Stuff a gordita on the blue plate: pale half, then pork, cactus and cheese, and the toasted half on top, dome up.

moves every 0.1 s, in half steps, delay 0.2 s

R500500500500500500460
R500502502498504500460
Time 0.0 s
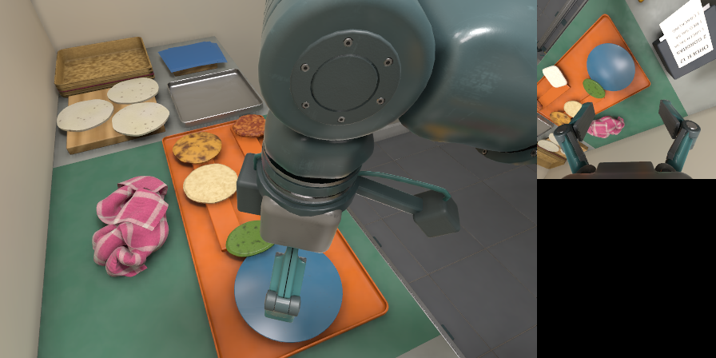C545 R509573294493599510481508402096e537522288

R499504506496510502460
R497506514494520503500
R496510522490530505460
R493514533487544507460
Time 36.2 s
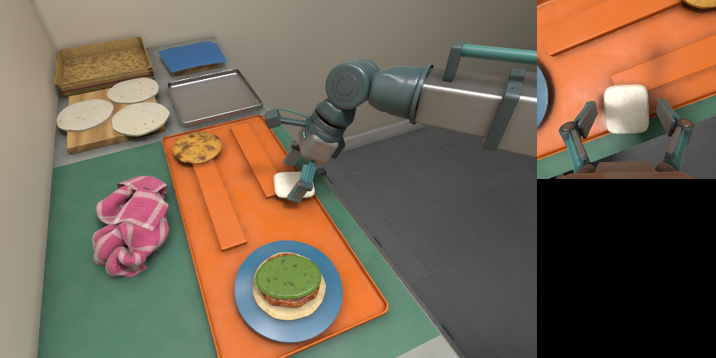C545 R514619366459591497495501600090e558565355

hold
R500500500500500500472
hold
hold
hold
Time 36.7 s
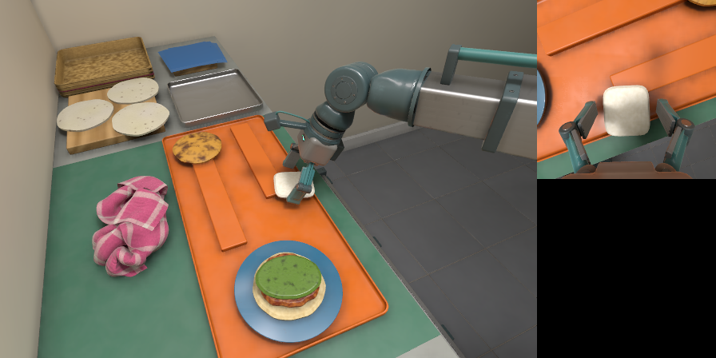C545 R514619367459591497495501600087e558565355

hold
hold
hold
R500496500
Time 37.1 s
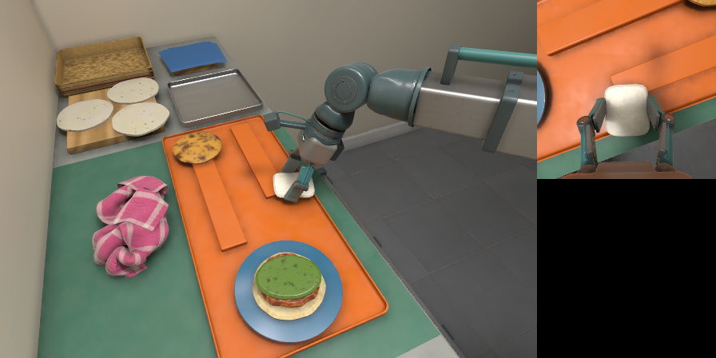C545 R514619367459591497495501600064e558565355

R500486500
R500470500
R500458500
R500452500
R500460500
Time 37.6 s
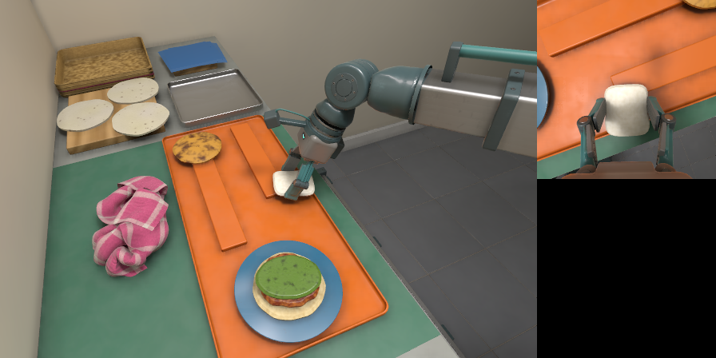C545 R514617367459591497495501600064e558562355

hold
hold
R500496500
hold
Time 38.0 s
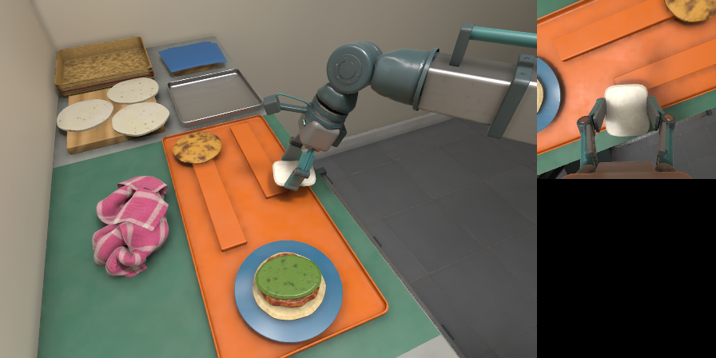C545 R514611367459591497495501600064e558558355

hold
R498498480
R496494456
R492488420
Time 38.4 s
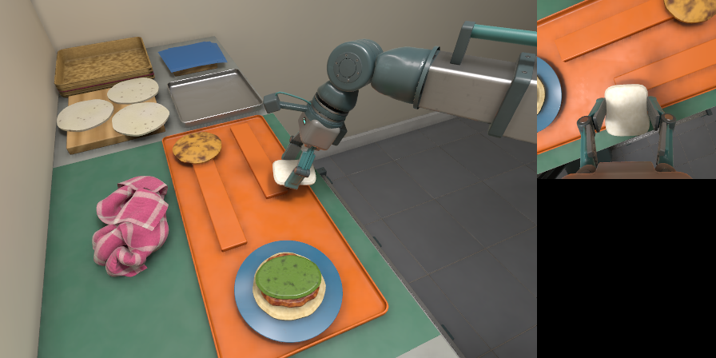C545 R514610366459591497495501600064e558557354

R489484395500500498500
R487482373
R488480362500500496500
R488480359
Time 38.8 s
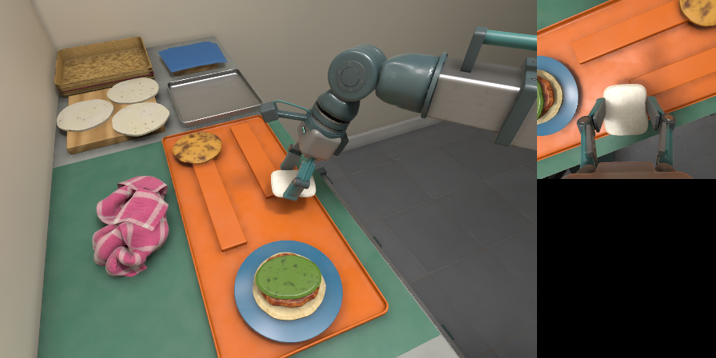C545 R512608351460592497495501600063e557555341

R488480359502500498500
R486480361502500498500
R487484369
R489504395500500498500
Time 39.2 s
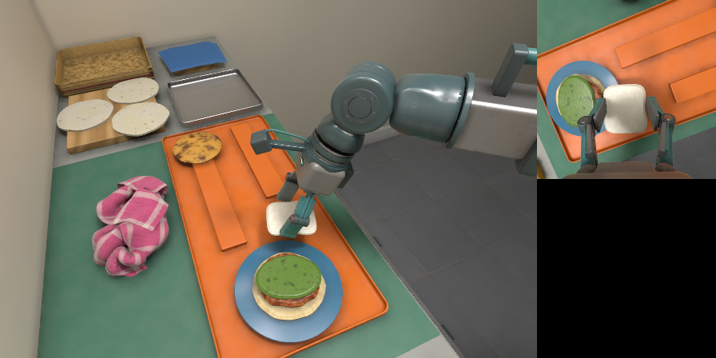C545 R510605330461592498496500600063e556552321

R493528426
R496538458
R498536480
R499524492
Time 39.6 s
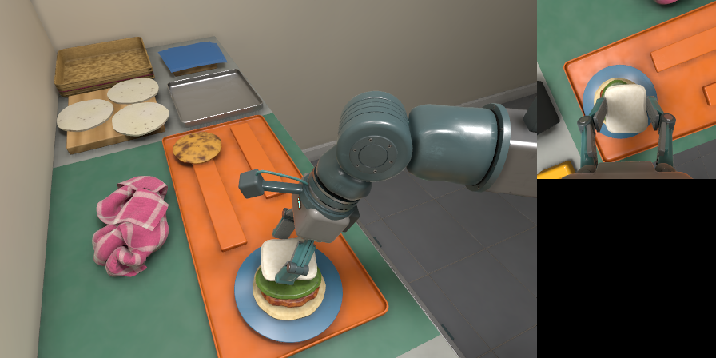C545 R509607314462593499496500600063e554554309

R502512498500500500523
hold
R500502500
hold
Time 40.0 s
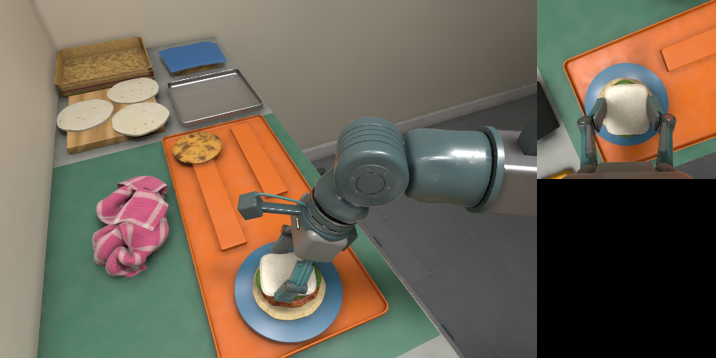C545 R509610312462593499496500600066e555557308

hold
hold
hold
hold
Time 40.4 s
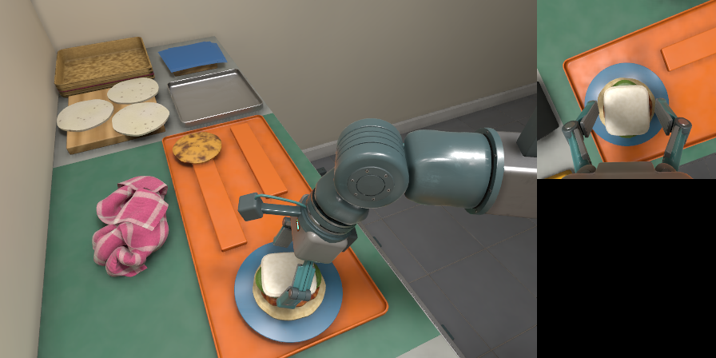C545 R508611312462593499496500600086e554557308

R500480502498500500500
R499464508496502500460
R491458531490510501460
R482464560482520502460
R472476585476528502500
R470484600472532505460
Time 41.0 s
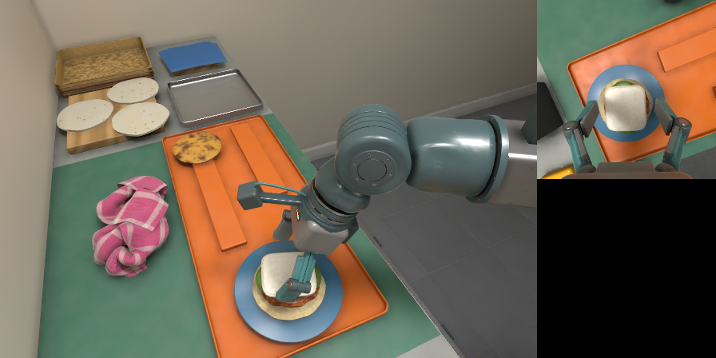C545 R507605316462592496501505600080e553552313

R468492606470534505462
R469496610470536505500
R467498610470536505500
R467500610468536505500
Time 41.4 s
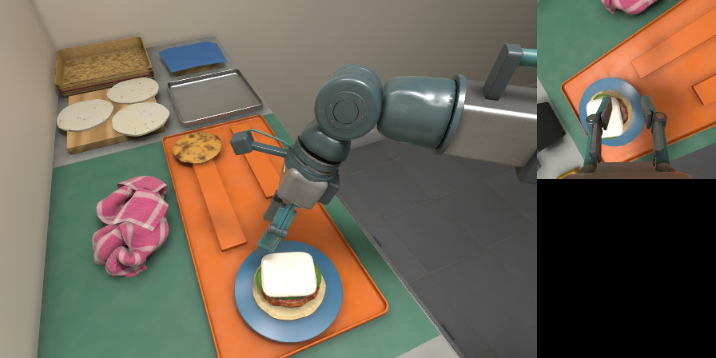C545 R503603331459590489516519597043e549551331

R467502608469536507500
R467502610469536507500
R469502610470538505500
R469504610470538505500
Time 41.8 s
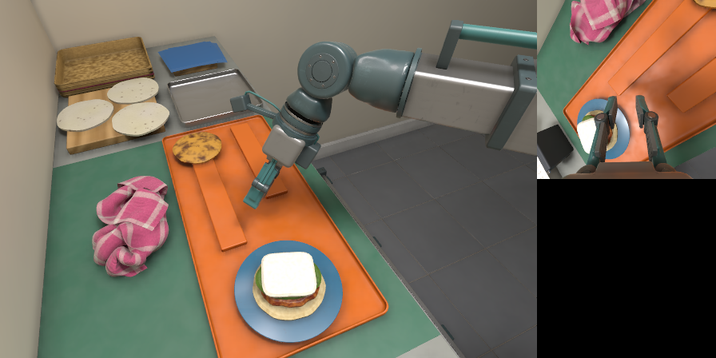C545 R497603349453586482534536586030e546554350

R469506610470536505500
R467508610470536505500
R467508610470536505500
R467508610470536505500
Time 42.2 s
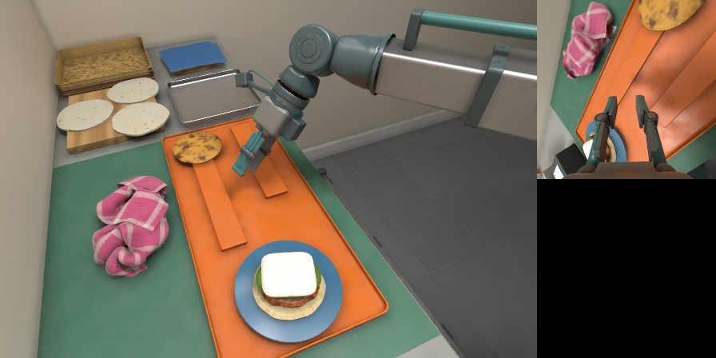C545 R492603367446582478550551570030e543557368

R467510610471536507500
R467512610471536507500
R468514606470536505500
R472514599472534505500
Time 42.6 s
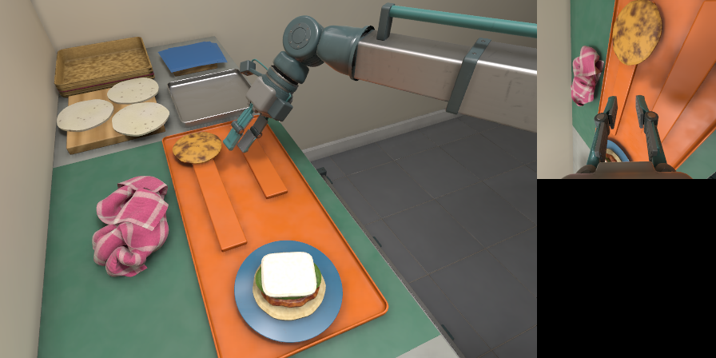C545 R486605385439576476560563548030e540561385

R476512581476528504500
R482508560482520504500
R489506535
hold
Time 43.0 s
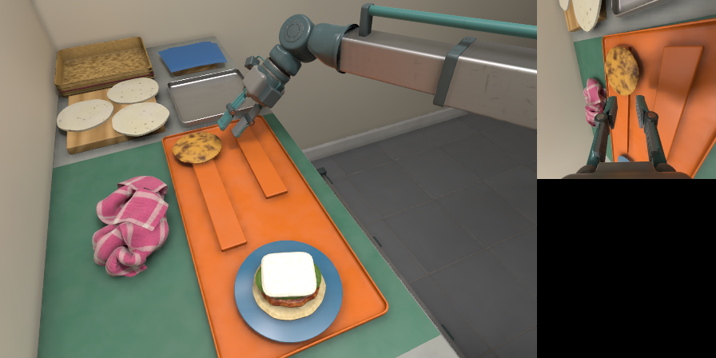C545 R482607400433570476565571526030e538565398

hold
hold
R500500500
hold
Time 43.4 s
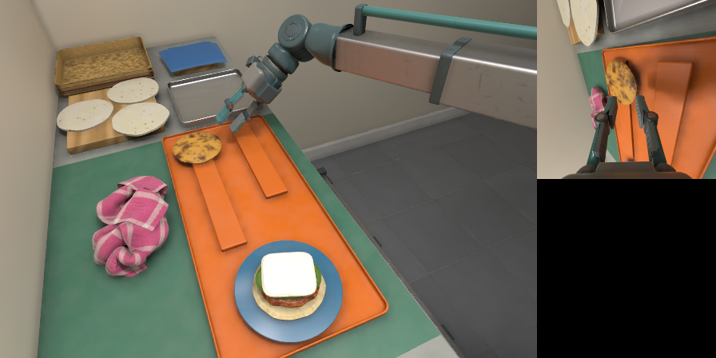C545 R481608404432569477566572522030e538566400

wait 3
R492510497
R481520494
R473532493
R471538491500502500500
R477536494
R485532495
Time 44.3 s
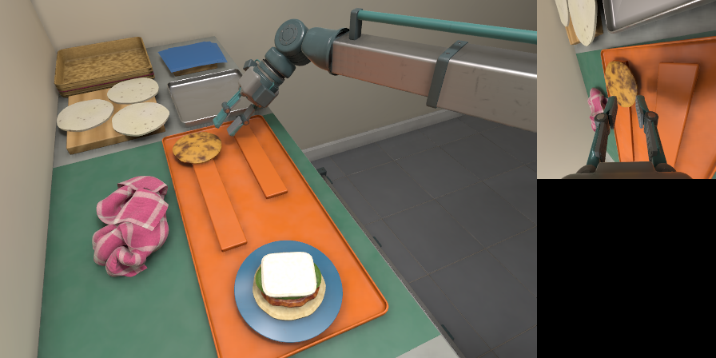C545 R478611403432569476566572522030e535570399

R492526497
R496524498
R494516499
R492508497
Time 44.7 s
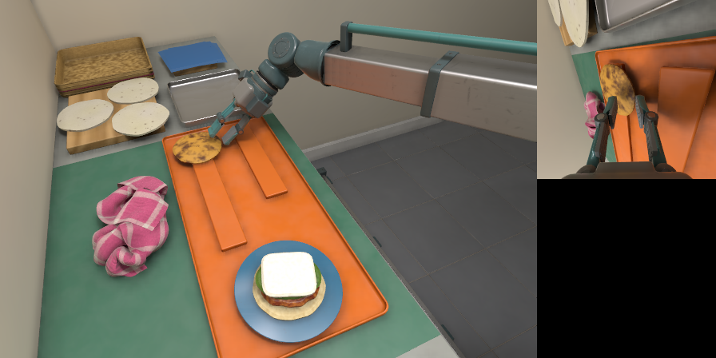C545 R475617402432569477566572522030e533574399

R489502495
R487502495
R487502495
R487502495500500500496
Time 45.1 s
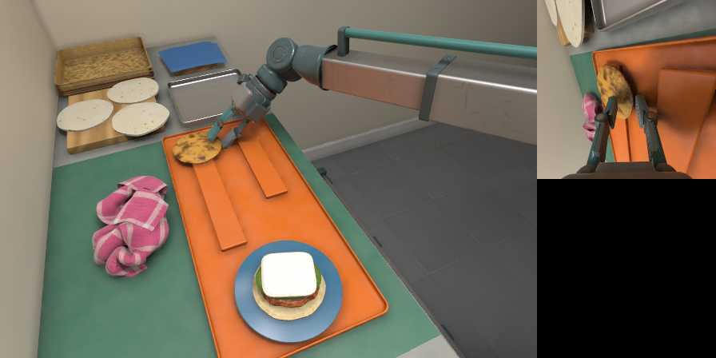C545 R474618401432569477566572522030e532575398

R488496497499500506500
R488490497495500513500
R490480499494500521500
R490476497490500525500
